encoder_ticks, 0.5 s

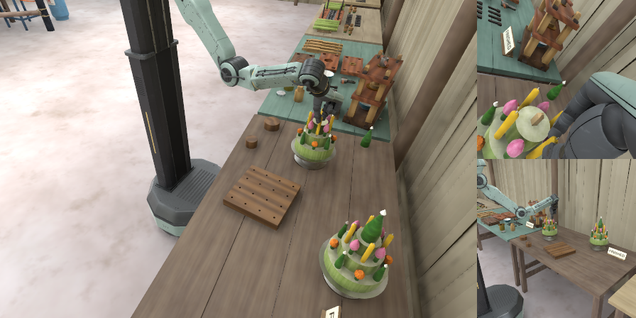R joints 13 40 73 38 -98 -62, 731 -17 257, 1 4 -100, 50 86 4, 0, tips 19 43 149, 21 69 151, 8 53 78, -14 51 69. Torso joints 713. Base. Camera 864 -994 847, -34 67 -66, 88 47 2
2199,2504,2879,2480,931,1340,0,19,43,149,21,69,151,8,53,78,-14,51,69,713,0,0,2048

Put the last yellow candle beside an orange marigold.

2199,2498,2866,2478,947,1328,1,19,42,149,21,70,151,8,53,78,-14,50,69,714,0,0,2048
